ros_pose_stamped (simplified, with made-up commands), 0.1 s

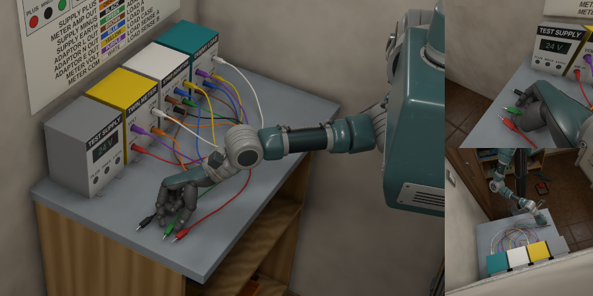R 475 -118 15, 10 54 -84, 98 -21 -2, 7, tips 15 31 124, 16 63 126, 6 43 74, -10 40 66, -22 39 59. Base. Camera 216 921 1104, 12 -76 -63, -98 -20 6
pose: {position: {x: 0.4753, y: -0.1176, z: 0.0147}, orientation: {x: -0.747, y: -0.601, z: -0.215, w: 0.186}}
gripper: {position: 0.0067}
thumb: {thumb_x: 0.0149, thumb_y: 0.0313, thumb_z: 0.1242}
index: {index_x: 0.0157, index_y: 0.0626, index_z: 0.1257}
middle: {middle_x: 0.0060, middle_y: 0.0433, middle_z: 0.0744}
ring: {ring_x: -0.0097, ring_y: 0.0402, ring_z: 0.0656}
little: {little_x: -0.0217, little_y: 0.0390, little_z: 0.0595}
base: {forward: 0.0000, left: 0.0000, turn_left: 0.000}

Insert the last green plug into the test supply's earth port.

pose: {position: {x: 0.4750, y: -0.1177, z: 0.0141}, orientation: {x: -0.747, y: -0.601, z: -0.214, w: 0.186}}
gripper: {position: 0.0041}
thumb: {thumb_x: 0.0149, thumb_y: 0.0333, thumb_z: 0.1242}
index: {index_x: 0.0157, index_y: 0.0586, index_z: 0.1257}
middle: {middle_x: 0.0058, middle_y: 0.0435, middle_z: 0.0739}
little: {little_x: -0.0216, little_y: 0.0387, little_z: 0.0596}
base: {forward: 0.0001, left: 0.0001, turn_left: 0.000}
